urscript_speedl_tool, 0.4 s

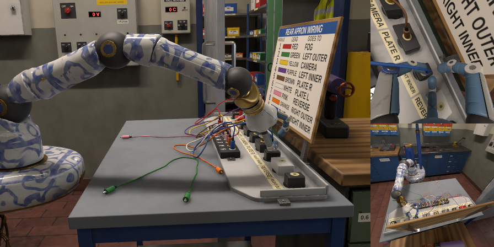R 256 280 980, 51 73 45, 66 -1 -75, 24, tips 0 -21 133, 17 10 133, -17 10 133. Base. Camera 1203, -1 22 97, 100 3 0

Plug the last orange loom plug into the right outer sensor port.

speedl(in_tool([-0.013, -0.010, -0.079, 0.00, 0.00, 0.00]), a=5)
rq_move(212)
set_thumb([0.000, 0.003, 0.000])
set_index([0.000, 0.000, 0.000])
set_middle([0.000, 0.000, 0.000])
set_base([0.000, 0.000, 0.000])
